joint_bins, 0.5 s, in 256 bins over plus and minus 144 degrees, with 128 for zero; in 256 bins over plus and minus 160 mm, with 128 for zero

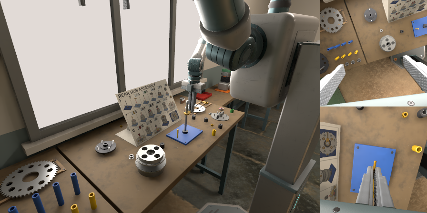R joints 97 9 -119 125 -102 63 17, 398 5 147, 1 1 -100, -99 -17 -1, 4. L joints 15 134 6 103 138 -100 14, 353 491 649, 0 0 -100, 0 -100 0, 128. Torso joints 864. Base. Camera -228 752 579, 71 -58 -40, -63 -78 1

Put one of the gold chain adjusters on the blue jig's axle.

124 127 125 125 123 126 128 0 128 128 128 128 128 128 128 255 126 128 128 128
